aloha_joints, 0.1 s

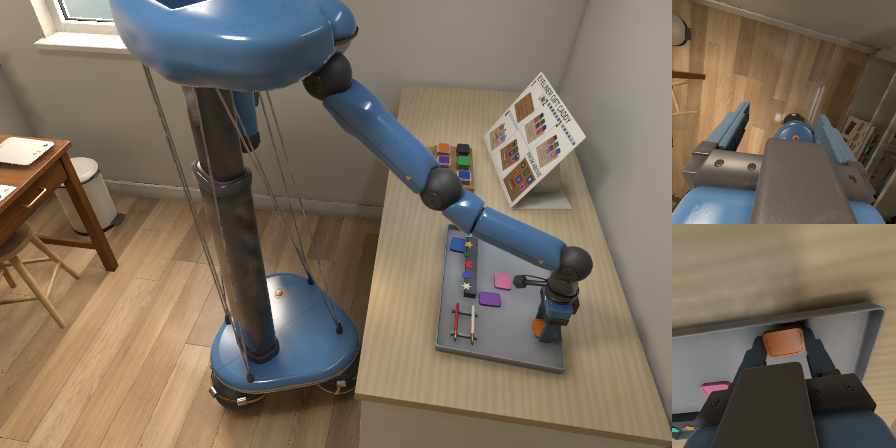R joints 72 50 33 0 -83 -21, 265 -800 858, 0 0 -100, -79 -62 0, 54. L joints 60 -6 137 0 -114 -16, 245 497 962, 14 25 -96, 70 -71 -8, 94. Torso joints 697. Base. Camera -569 -1019 1840, 48 57 -67, 76 -65 -1
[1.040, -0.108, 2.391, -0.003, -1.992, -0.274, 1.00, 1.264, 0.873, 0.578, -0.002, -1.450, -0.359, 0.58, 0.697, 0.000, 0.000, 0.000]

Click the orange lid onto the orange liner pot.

[1.041, -0.107, 2.390, -0.002, -1.992, -0.275, 1.00, 1.255, 0.813, 0.781, -0.002, -1.592, -0.350, 0.47, 0.697, 0.000, 0.000, 0.000]
